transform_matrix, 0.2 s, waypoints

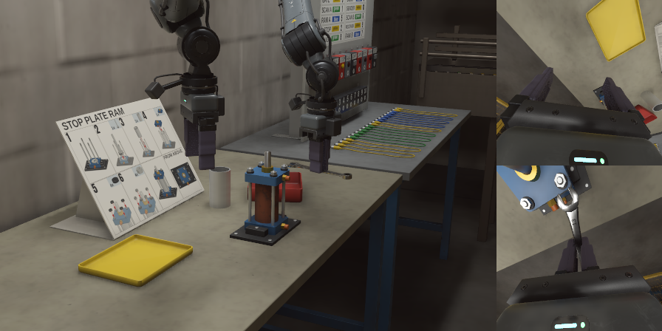R 179 -13 174, 0 0 -100, -27 -96 0, 13. L 304 308 255, 0 0 -100, 72 -70 0, 94. Base. Camera -312 1336 564, 43 -86 -26, -89 -45 1
right matrix: 0.963 -0.270 0.001 0.179 -0.270 -0.963 -0.001 -0.013 0.001 0.001 -1.000 0.174; gripper: 0.013
left matrix: 0.698 0.716 0.000 0.304 0.716 -0.698 0.002 0.308 0.001 -0.001 -1.000 0.255; gripper: 0.094
base: 0.000 0.000 0.000

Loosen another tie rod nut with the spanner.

right matrix: 0.963 -0.270 0.000 0.181 -0.270 -0.963 -0.001 -0.014 0.001 0.001 -1.000 0.166; gripper: 0.007
left matrix: 0.698 0.716 0.000 0.304 0.716 -0.698 0.003 0.308 0.002 -0.002 -1.000 0.255
